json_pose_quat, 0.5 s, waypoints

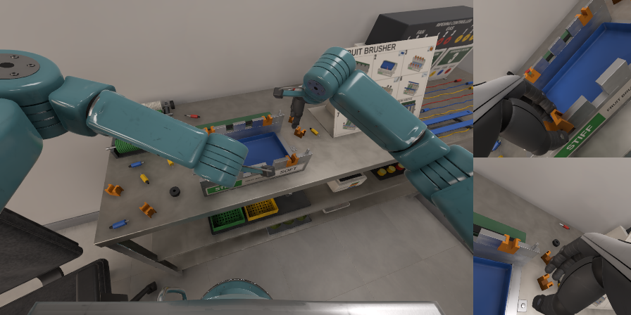R 584 -180 993, 0 0 -100, 98 -21 0, 36, tips 15 21 124, 21 72 125, 4 72 125. L 416 38 940, -1 3 -100, -98 -22 1, 16, tips 16 -31 124, 21 -63 125, 5 -62 126. Base. Head 0 52. Camera 143 0 1358, 62 0 -78, 0 -100 0
{"right": {"position": [0.584, -0.180, 0.993], "rotation": [0.001, -0.779, -0.627, -0.001], "gripper": 0.036, "thumb": [0.015, 0.021, 0.124], "index": [0.021, 0.072, 0.125], "middle": [0.004, 0.072, 0.125]}, "left": {"position": [0.416, 0.038, 0.940], "rotation": [0.009, -0.780, 0.625, 0.016], "gripper": 0.016, "thumb": [0.016, -0.031, 0.124], "index": [0.021, -0.063, 0.125], "middle": [0.005, -0.062, 0.126]}, "base": [0.000, 0.000, 0.000], "head": [-0.002, 0.901]}

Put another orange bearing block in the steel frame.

{"right": {"index": [0.021, 0.072, 0.126], "middle": [0.004, 0.072, 0.126]}, "left": {"position": [0.416, 0.037, 0.928], "rotation": [0.009, -0.780, 0.625, 0.015], "gripper": 0.001, "thumb": [0.017, -0.048, 0.119], "index": [0.021, -0.052, 0.121], "middle": [0.005, -0.054, 0.123]}}
